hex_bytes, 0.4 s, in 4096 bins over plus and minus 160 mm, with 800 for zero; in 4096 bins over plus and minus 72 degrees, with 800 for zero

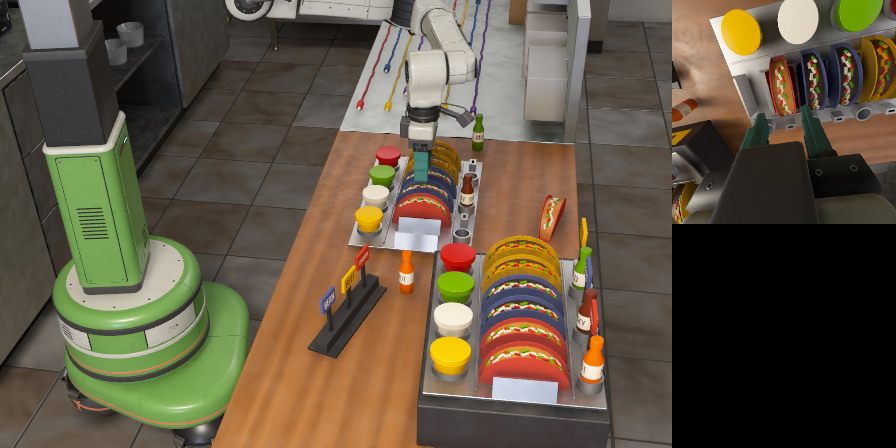R 141 951 1561, 0 100 0, 21 0 98, 45. Base. Camera 1917, -2 57 82, 100 4 0

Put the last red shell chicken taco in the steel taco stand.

80080080080080080086390079E800
